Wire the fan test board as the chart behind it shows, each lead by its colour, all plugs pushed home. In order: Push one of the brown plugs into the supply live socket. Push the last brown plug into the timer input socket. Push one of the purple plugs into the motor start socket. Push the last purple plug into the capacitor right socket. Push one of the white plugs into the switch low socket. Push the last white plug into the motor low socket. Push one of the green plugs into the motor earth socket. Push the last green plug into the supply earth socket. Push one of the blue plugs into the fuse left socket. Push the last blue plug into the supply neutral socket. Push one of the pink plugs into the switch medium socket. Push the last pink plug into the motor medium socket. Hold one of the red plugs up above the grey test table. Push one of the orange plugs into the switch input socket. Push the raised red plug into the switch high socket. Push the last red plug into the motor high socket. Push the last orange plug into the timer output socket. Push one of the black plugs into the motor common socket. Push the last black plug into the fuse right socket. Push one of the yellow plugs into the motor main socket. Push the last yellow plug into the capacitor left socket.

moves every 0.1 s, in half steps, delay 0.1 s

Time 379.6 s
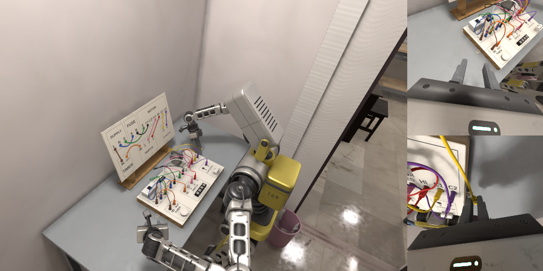C539 R527763538540588474514522597011e573689554 L478738388486566574598500518036e551691318

R502486499
hold
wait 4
R497502499
hold
hold
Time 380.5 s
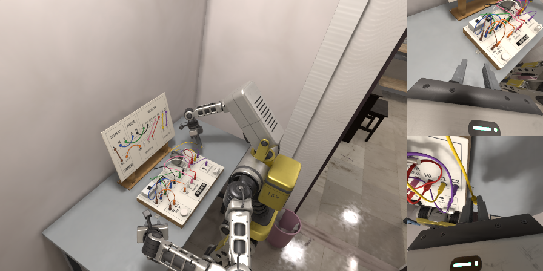C539 R527761538540588474514522597011e573688554 L478738388486566574598500518036e551691318

hold
B496500500
B484500500
B470500500
B462500500
B467500501
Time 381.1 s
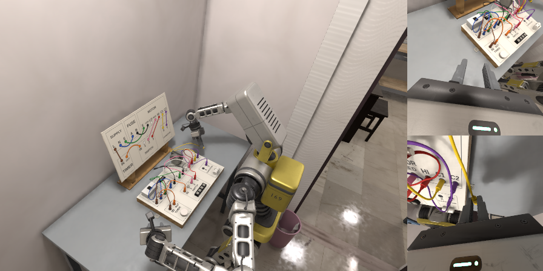C539 R534761534540588474514522597011e582688549 L485738384486566574598500518036e560691313

B482500501
hold
hold
hold
hold
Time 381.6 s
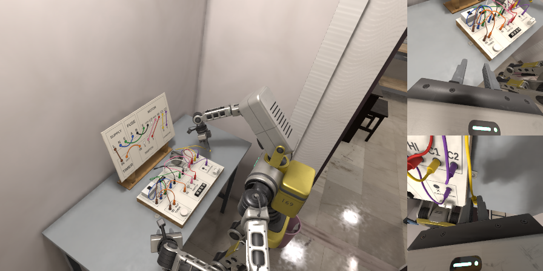C539 R540761531540588474514522597011e586688546 L491738381486566574598500518036e564691311

hold
hold
hold
R500498500
R500490500501502506500
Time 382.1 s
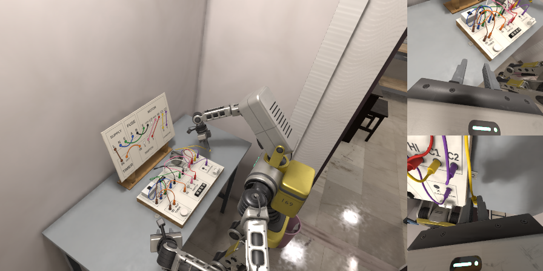C539 R540761531540588474514522597011e586688546 L491738380486566574598500518036e564691311

R497478499505504513500
R497458499507506526500
R496436497512508537500
R494416497515512547500
R491406496516512553500e598454523
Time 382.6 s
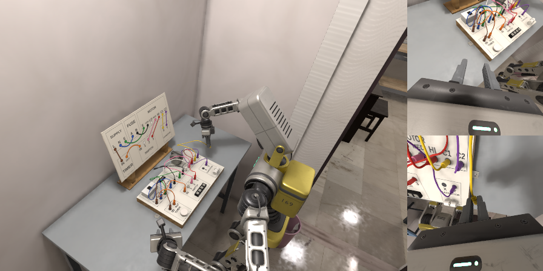C539 R539745530508598482515516597011e601680553 L491738380486566574598500518036e564691311

R489412492518514557500
R487430484520514556500
R479462471522514556500
R470494459521514555500
R467522450521512550500
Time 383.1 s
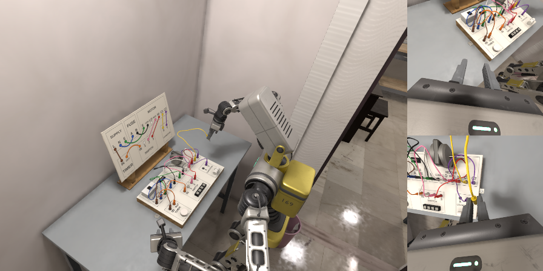C539 R533734523458591504522506597011e620676555 L491738380486566574598500518036e564691311

R469538444519510547500
R471544440518510545500
R476548440517510543500
R487552443517508539500e425560489
R505556451512506530500e438562487 Le501500502
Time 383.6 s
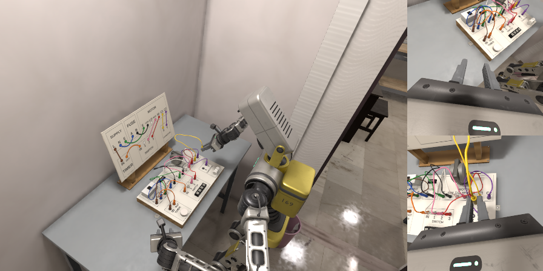C539 R528746509431570520528500596011e606687555 L491738380486566574598500518036e564691311

R519556460506504519500
R526556472503502510500
R525554484
R517548493
R509538495e494522494
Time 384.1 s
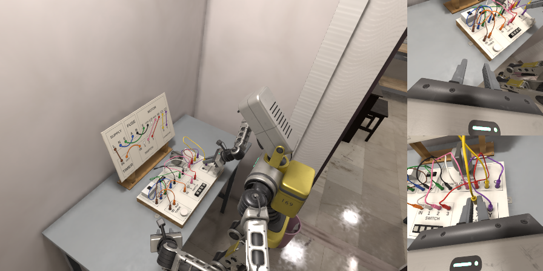C539 R534761502425562524530500595011e600700552 L491738380486566574598500518036e564691311

R503524498e492510493
R500512500
R500506500
hold
hold
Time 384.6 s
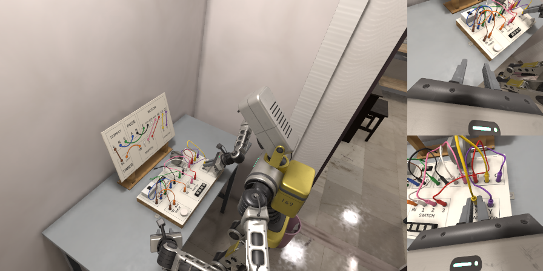C539 R534764502425562523530500595011e599702551 L491738380486566574598500518036e564691311

hold
hold
hold
R498504501
R497508502
R498508501
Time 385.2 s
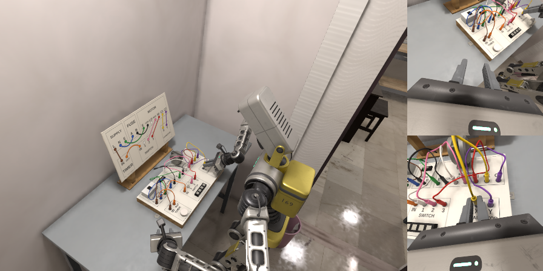C539 R533764502425562524530500595011e599702551 L491738380486566574598500518036e564691311

R500508500
R500510500
R500512500
R500514500
R501518502
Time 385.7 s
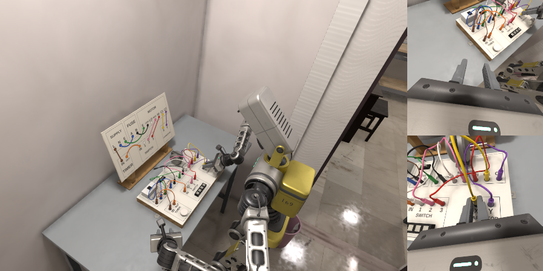C539 R533766502425562523530500595011e599704551 L491738380486566574598500518036e564690311

R501522502
R501522502
R501522502
R501524502
hold
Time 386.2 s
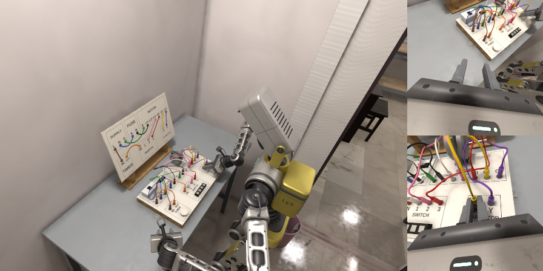C539 R533769502424561524530500595011e599706551 L491738380486566574598500518036e564690311

hold
hold
hold
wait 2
R501506502
R501498502497500495510
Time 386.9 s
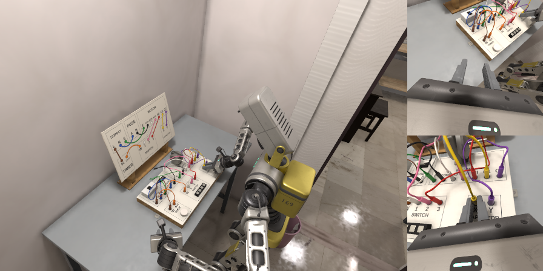C539 R533769502425561524530500595011e599706551 L491738380486566574598500518036e564691311

R500498500498500497507
R500496500
hold
R500498500
R502492499e493488499
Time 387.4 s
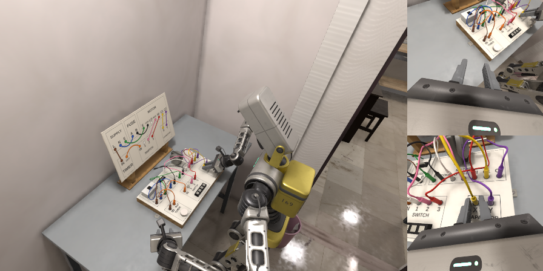C539 R534768502425563523530500595018e600705551 L491738380486566574598500518036e564691311

R503482498e497486502
R508468498e506482506
R510452497500500500518e508476507
R504434500500498500500e512460509
R496422505500494500500e523450512
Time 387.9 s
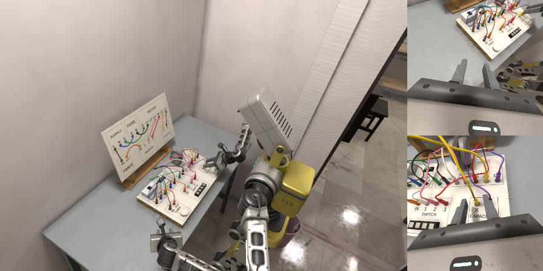C539 R535758502425563523529500596036e601699552 L491738380486566574598500518036e564690311

R485420518502490499500e539440517
R479426532501484497500e560436517 Le502506499
R477442557499480498500e591442516
R484462578499480498500
R514476586499478498500
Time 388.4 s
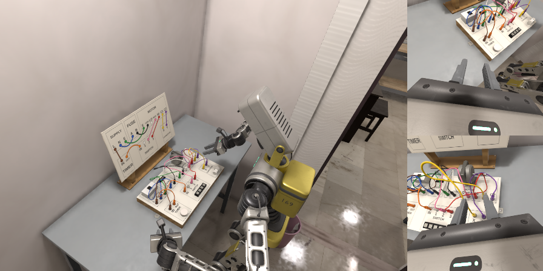C539 R530741513424564512515500599036e620684556 L491738380486566574598500518036e564691311

R548490581499478498500
R565496571500478500500
R566498564500480500500
R566498557502482499500
R572498551502482499500
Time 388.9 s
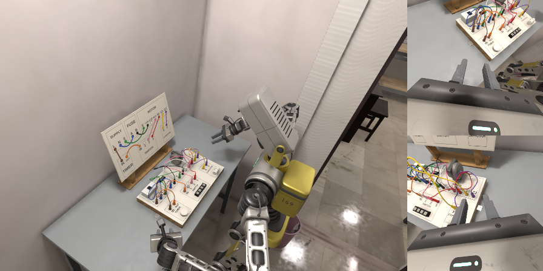C539 R546739532424565497497500600036e657690549 L491738380486566574598500518036e564691311

R579498547502480499500e595530440
R592498542501478497500
R602498539501478497500
R605498540501478497500
R602500539501476497500e548530439
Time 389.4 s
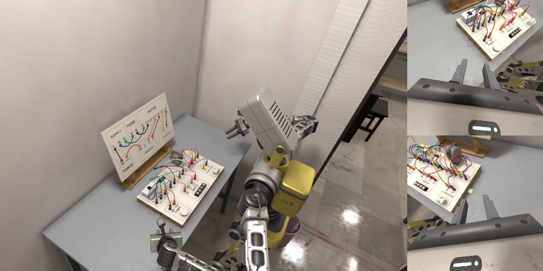C539 R571738544426565485479500598036e680698530 L491738380486566574598500518036e564691311

R588498535499478498500e528526457
R569498530500482500500e515518473
R548500521501486497500e507510487
R530502513501492497500
R513502507499496498500
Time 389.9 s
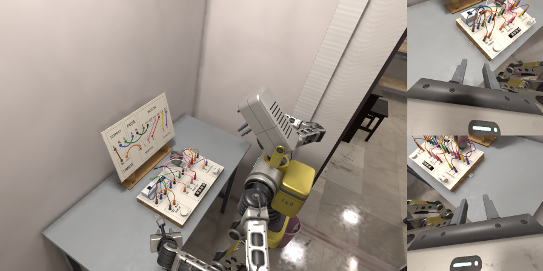C539 R588738551429566474466500594036e684702523 L491738380486566574598500518036e564691311

hold
hold
hold
hold
hold
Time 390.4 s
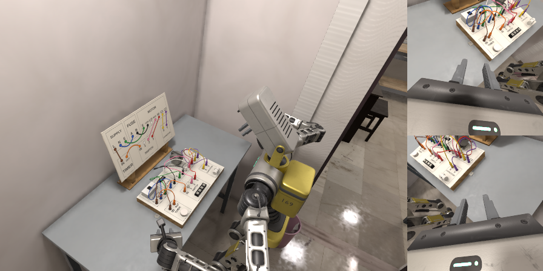C539 R588738552429566474465500594036e684702523 L491738380486566574598500518036e564691311

hold
hold
hold
hold
hold
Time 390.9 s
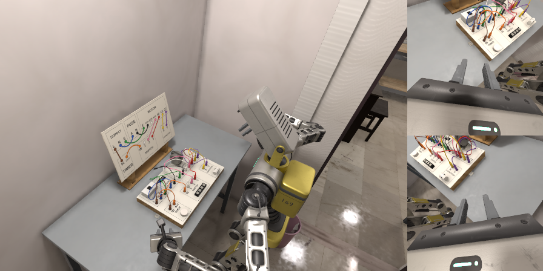C539 R588738552429566474465500594036e684702523 L491738380486566574598500518036e564691311

done
